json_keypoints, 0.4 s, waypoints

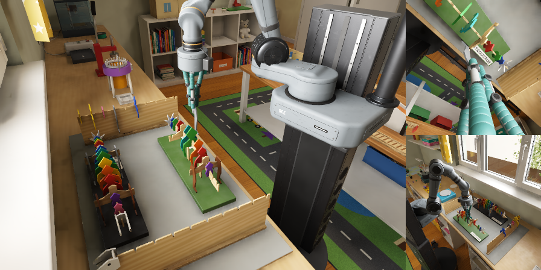R 282 -315 245, 1 -1 -100, 97 -24 1, 8. Base. Camera 832 391 710, -53 -63 -56, -76 65 0
{"arm": {"points": [281.2, -313.9, 365.1, 268.6, -311.7, 244.9, 296.0, -318.4, 245.3]}, "base": [0.0, 0.0, 0.000]}

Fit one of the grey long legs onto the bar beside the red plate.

{"arm": {"points": [280.5, -315.2, 309.7, 272.6, -313.0, 189.6, 292.1, -317.8, 189.9]}}
